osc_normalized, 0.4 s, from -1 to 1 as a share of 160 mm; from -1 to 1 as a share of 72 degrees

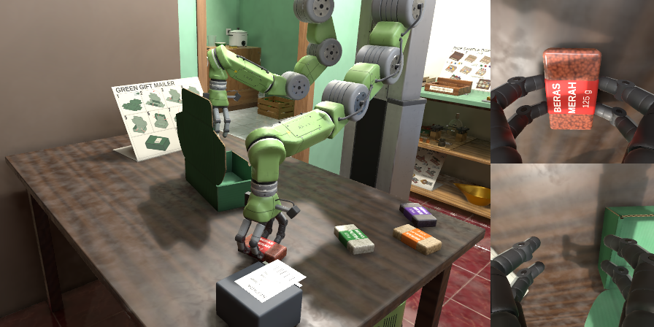R 453 -233 139, 9 0 -100, -1 100 0, 76, tips 18 -46 146, 18 46 147, -18 46 147, -18 -46 146. L 580 351 14, 0 0 -100, 89 45 0, 54, tips 18 34 135, 18 -36 135, -18 -36 135, -18 35 135. Base. Camera 1003 1071 544, -43 -83 -35, -89 45 2

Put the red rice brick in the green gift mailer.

[0.000, 0.000, 0.000, 0.000, 0.000, 0.000, -0.22, 0.000, 0.000, 0.000, 0.000, 0.000, 0.000, 0.000, 0.000, 0.000, 0.000, 0.000, 0.000, 0.000, 0.000, 0.000, 0.000, 0.000, 0.000, 0.43, 0.000, -0.079, -0.008, 0.000, 0.110, -0.051, 0.000, 0.110, -0.047, 0.000, -0.116, -0.061, 0.000, 0.000, 0.000]
